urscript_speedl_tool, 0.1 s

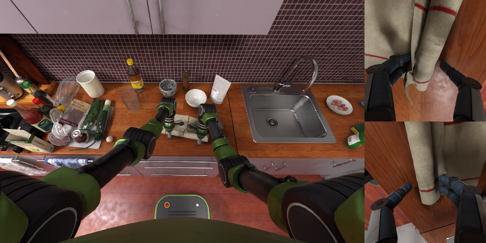R 114 913 406, 2 100 9, 27 -9 96, 54, tips 0 -36 146, 12 35 146, -12 35 146. L -75 927 453, 0 100 8, -4 8 -100, 59, tips 0 39 145, 12 -38 146, -12 -38 146. Base. Head 0 60. Camera 1828, 0 87 50, 100 0 0

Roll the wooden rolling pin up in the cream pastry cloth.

speedl(in_tool([0.001, 0.004, 0.025, 0.04, 0.03, -0.01]), a=5) # right
rq_move(145) # right
set_thumb([0.000, 0.000, 0.000]) # right
set_index([0.000, 0.000, 0.000]) # right
set_middle([0.000, 0.000, 0.000]) # right
speedl(in_tool([0.002, 0.000, -0.010, -0.03, 0.00, 0.07]), a=5) # left
rq_move(134) # left
set_thumb([0.000, 0.000, 0.000]) # left
set_index([0.000, 0.000, 0.000]) # left
set_middle([0.000, 0.000, 0.000]) # left
set_base([0.000, 0.000, 0.00])
set_head([0.00, 0.00])
